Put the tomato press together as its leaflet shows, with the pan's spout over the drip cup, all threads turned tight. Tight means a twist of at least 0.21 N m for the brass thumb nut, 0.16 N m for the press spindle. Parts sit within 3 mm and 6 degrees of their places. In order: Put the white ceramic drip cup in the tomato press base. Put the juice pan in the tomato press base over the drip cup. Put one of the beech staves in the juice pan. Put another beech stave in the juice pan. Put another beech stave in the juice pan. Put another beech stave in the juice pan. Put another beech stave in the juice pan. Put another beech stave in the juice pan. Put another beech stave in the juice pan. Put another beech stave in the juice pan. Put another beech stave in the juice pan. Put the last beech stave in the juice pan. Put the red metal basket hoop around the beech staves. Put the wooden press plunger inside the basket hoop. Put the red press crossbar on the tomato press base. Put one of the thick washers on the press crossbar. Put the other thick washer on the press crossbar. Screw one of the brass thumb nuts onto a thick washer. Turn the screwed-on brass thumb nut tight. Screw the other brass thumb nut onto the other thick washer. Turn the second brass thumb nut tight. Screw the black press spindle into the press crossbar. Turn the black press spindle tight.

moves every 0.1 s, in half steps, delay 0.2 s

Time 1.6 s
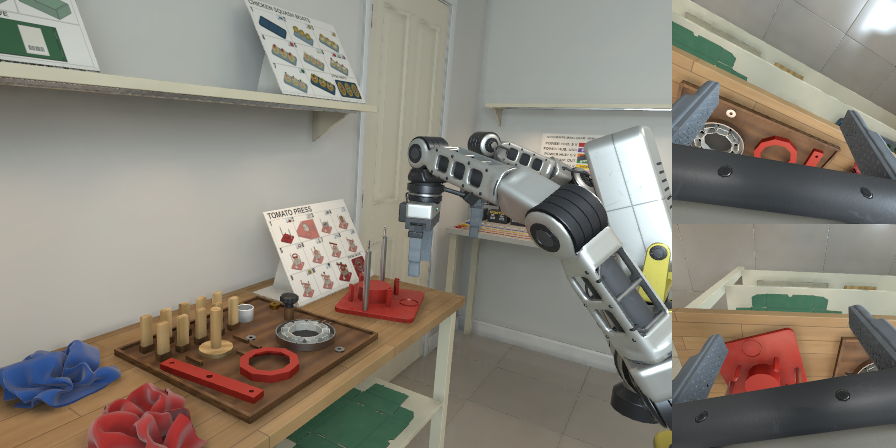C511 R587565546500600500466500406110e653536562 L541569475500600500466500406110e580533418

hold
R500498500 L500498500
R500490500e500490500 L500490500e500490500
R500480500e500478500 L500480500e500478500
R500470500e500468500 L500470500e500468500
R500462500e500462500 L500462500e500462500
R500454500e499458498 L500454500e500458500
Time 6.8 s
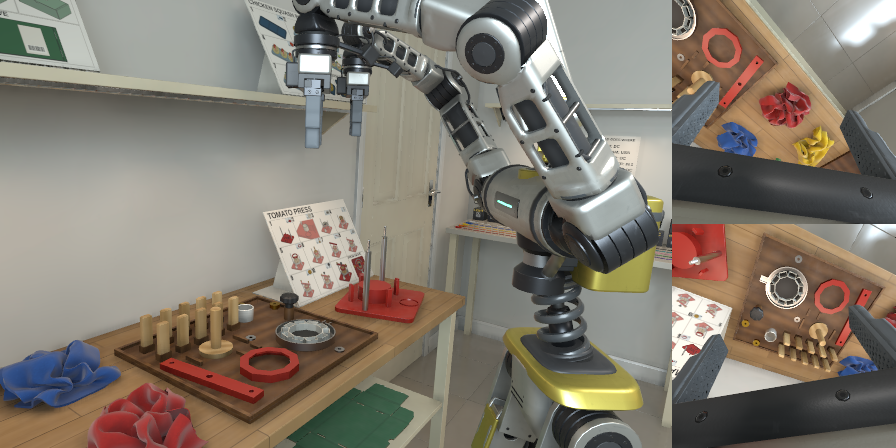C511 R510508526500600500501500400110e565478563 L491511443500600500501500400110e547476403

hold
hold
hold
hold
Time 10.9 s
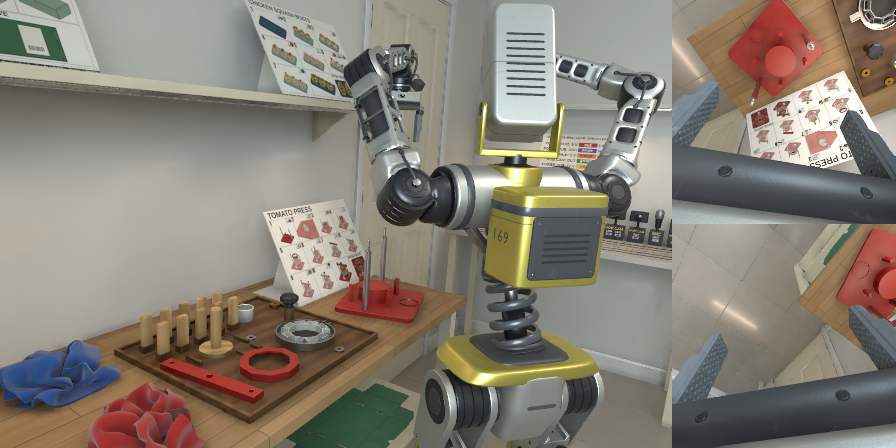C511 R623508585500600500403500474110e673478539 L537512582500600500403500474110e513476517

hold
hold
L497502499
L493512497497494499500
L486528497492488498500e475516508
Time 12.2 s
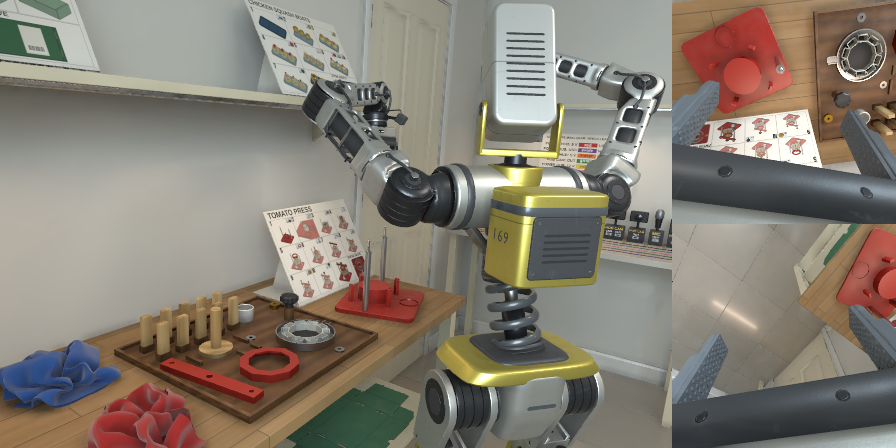C511 R623508585500600500403500474110e673478539 L521543574506598484428493431110e486496520

L446576460500444507500e428584462
L445570459503442510500e434584453
L446560458506442510500e444576445
L450552460508442509500e455564441
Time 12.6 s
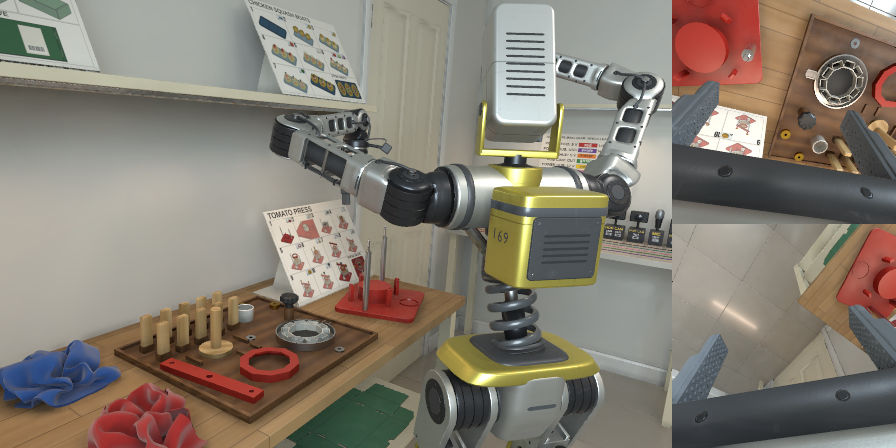C511 R623508585500600500404500474110e673478540 L509559565507599488464491407110e470515512

L454542462510446508500e465554442
L459532466508454509500e475544450
L465524472508462509500e483528456
L474516480507472508500e488518465
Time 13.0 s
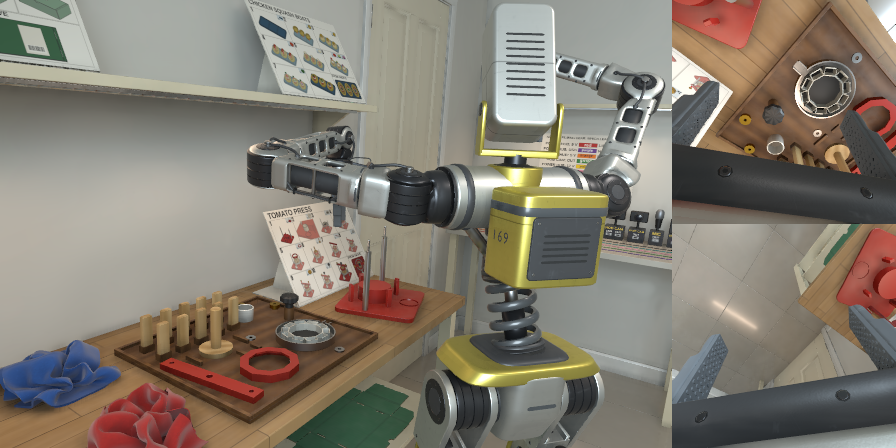C511 R623508585500600500404500474110e673478540 L500567558503600496499496400110e461527500

L486508488505482504500e493516481
L494504494501492502500e497504490
Le499500498
L500500500
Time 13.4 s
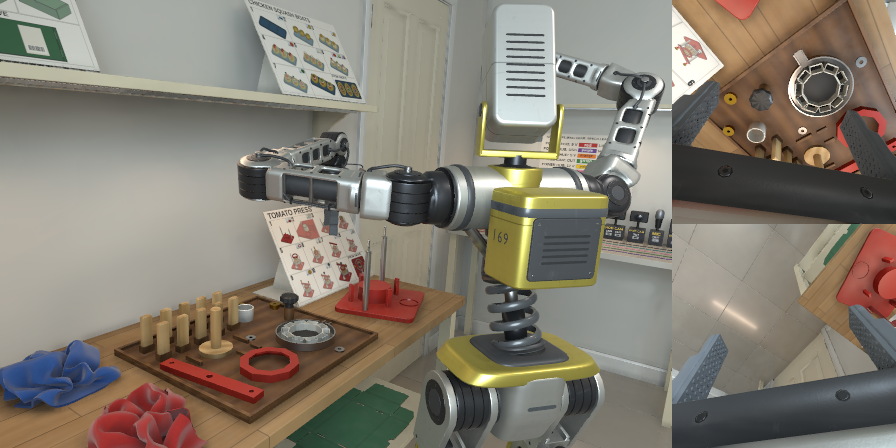C511 R623508585500600500404500474110e673479539 L496569555500600500514500401110e460530494

hold
L500500500500500500460
L490508499500498500460
L474520499500496500470
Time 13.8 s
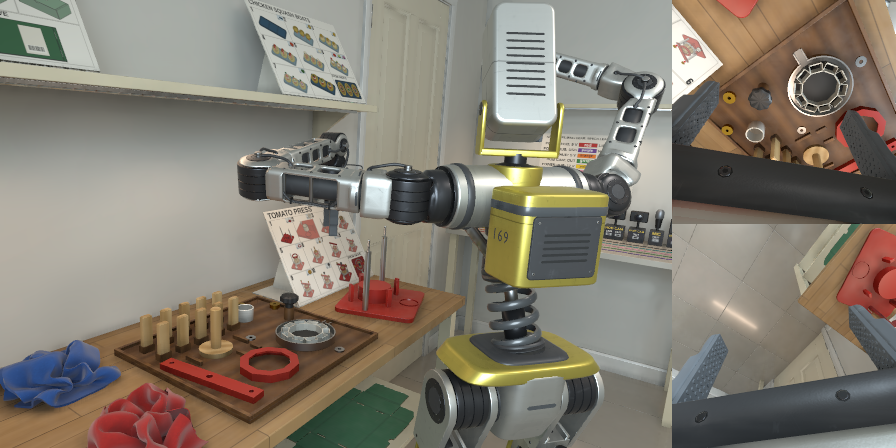C511 R623508585500600500404500474110e673478540 L496569555500600500514500401099e460530494

L452540498500494500500
L433558498500490500500
L417570498500486500500
L407576497500486500500
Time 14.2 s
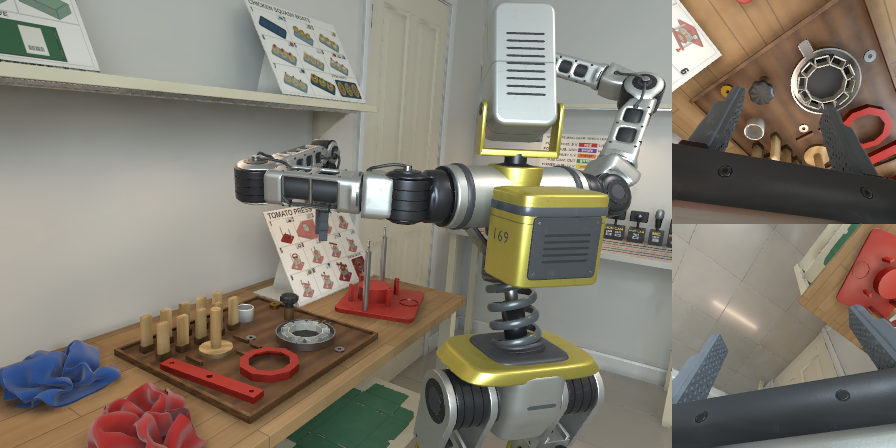C511 R623508585500600500403500474110e673478540 L486578555500600500519500402069e458533489

L405580497500486500500
L403582498500484500500
L402582496501484502500
L403582498501484502500
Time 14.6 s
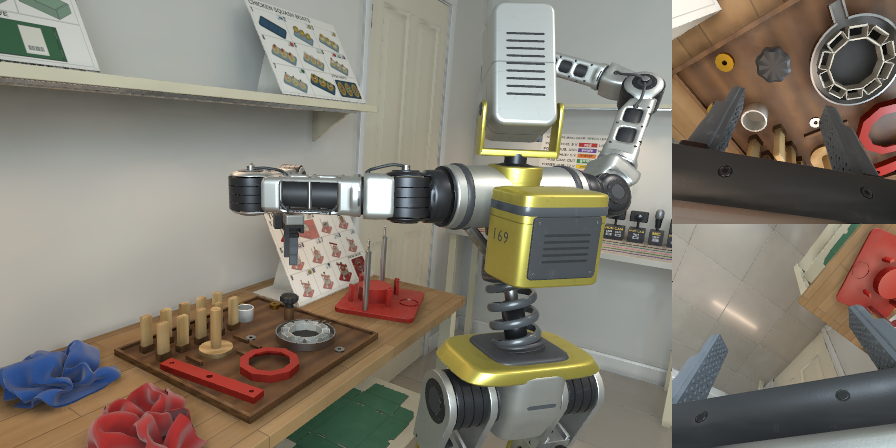C511 R623508585500600500403500474110e673478540 L465595554501600499530499405069e457537483

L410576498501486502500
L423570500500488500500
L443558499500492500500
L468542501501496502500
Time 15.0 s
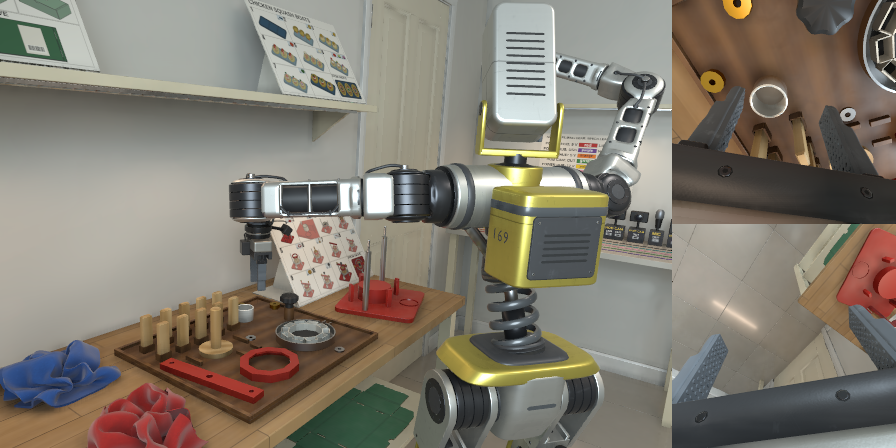C511 R623508585500600500403500474110e673478539 L444614554501600499541499409069e458542485

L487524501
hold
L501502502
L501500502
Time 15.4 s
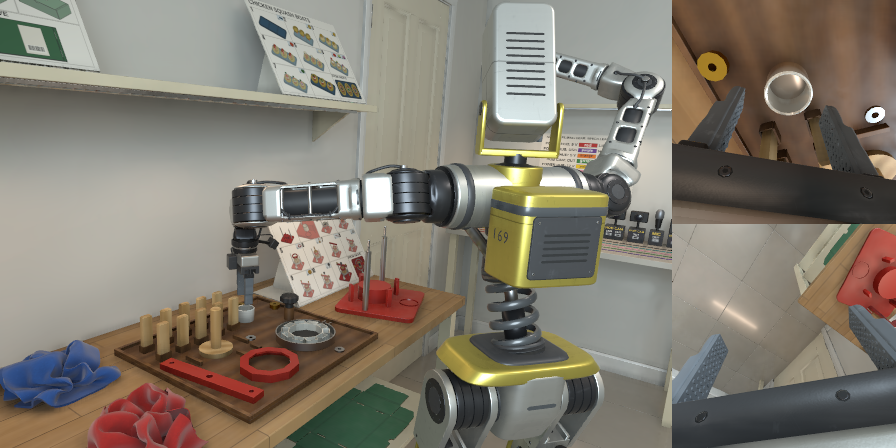C511 R623508585500600500403500474110e673478539 L441618554500600499542500409069e458544487

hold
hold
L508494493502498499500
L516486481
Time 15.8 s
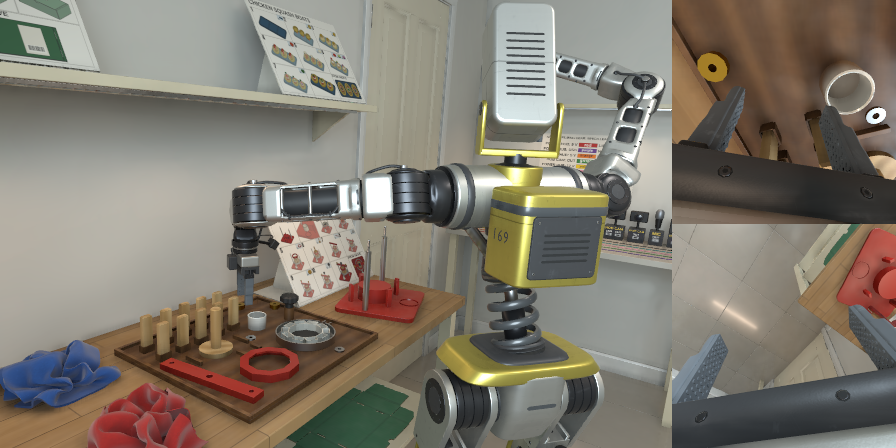C511 R623508585500600500403500474110e673478540 L441618554500600500542500409069e458544487

L529486464
L543494451
L539506453
L527514467
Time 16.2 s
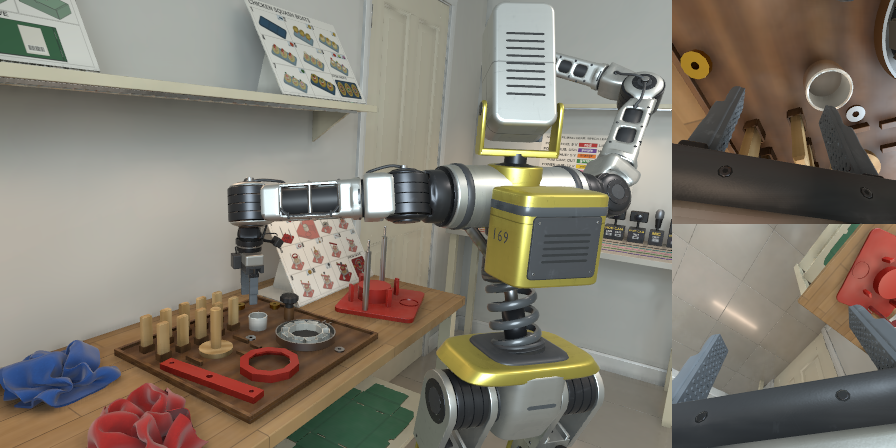C511 R623508585500600500404500474110e673478540 L447616547500600501543501410069e457541478

L515514482
hold
hold
L500502500500500500492
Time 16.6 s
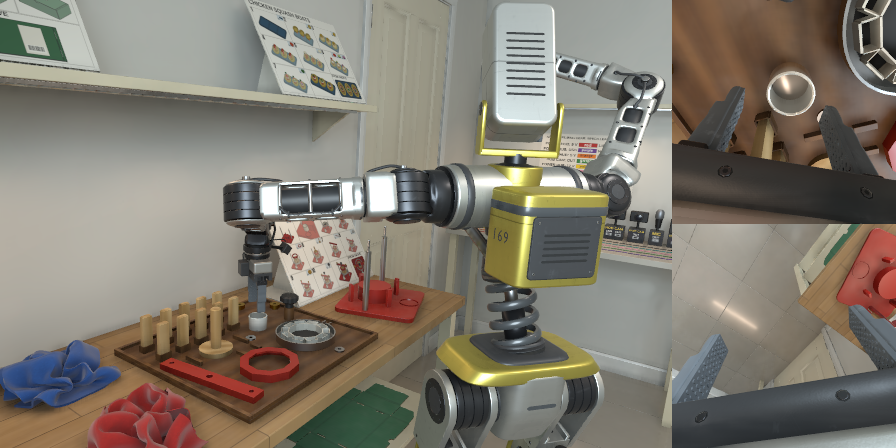C511 R623508585500600500403500474110e673478540 L451618542500600501543500410069e457541473

L503512498
L506524494
L505532497
L503534498
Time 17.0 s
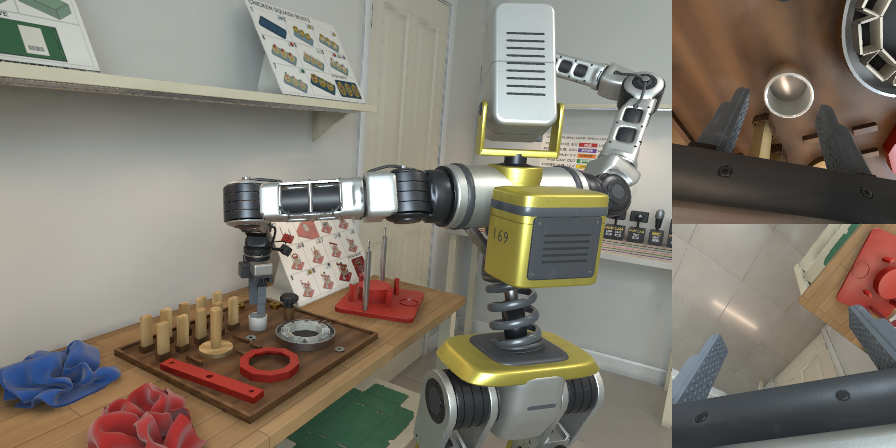C511 R623508585500600500404500474110e673478540 L452621541500600501543501410061e457541473

L502528499
L499522498
L500514500e499498510
L500506500
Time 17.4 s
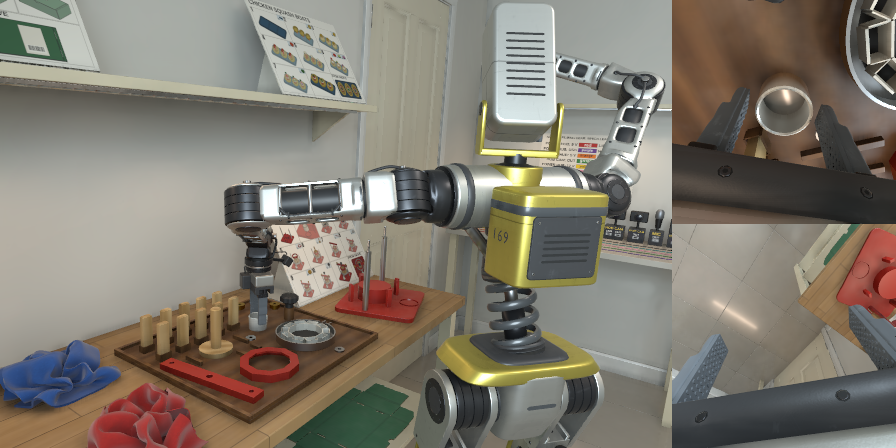C511 R623508585500600500404500474110e673478540 L452627541500600501543500410061e457543475

L499500503500500500500
hold
hold
L499500498500500500477
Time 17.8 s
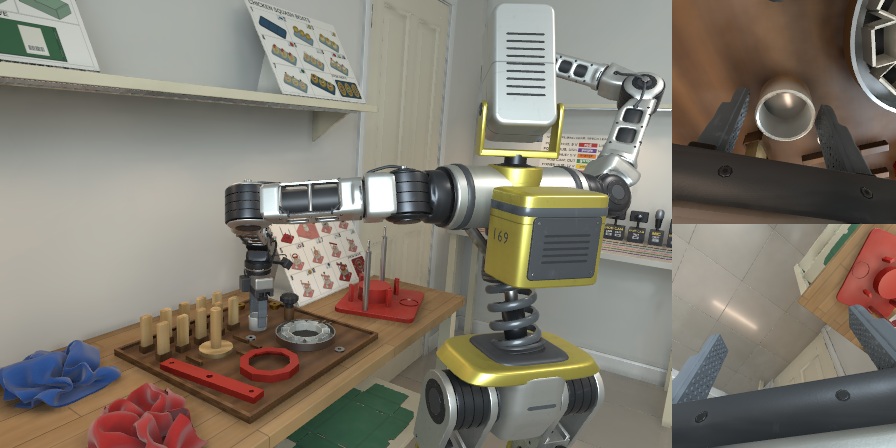C511 R623508585500600500403500474110e673478539 L452628541500600500543500410061e457543476

hold
hold
hold
hold
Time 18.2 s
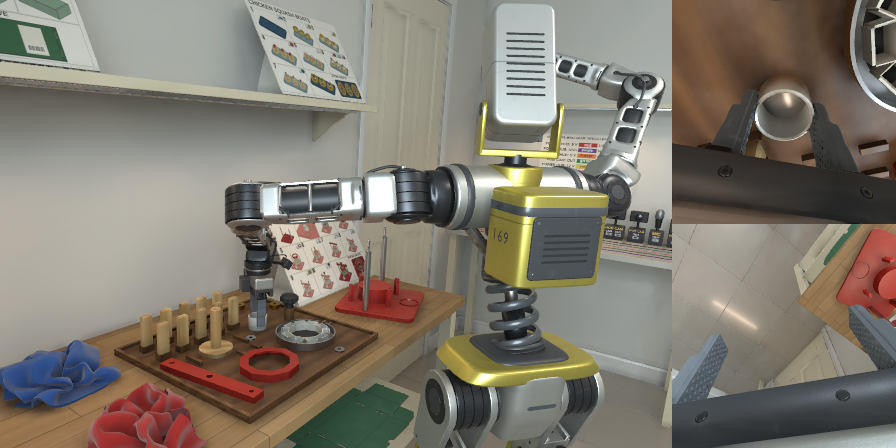C511 R623508585500600500403500474110e673478539 L452628541500600500543500410047e457542476

hold
L503478501
L508456502
L530444503
L555444502
L583452506500498500500
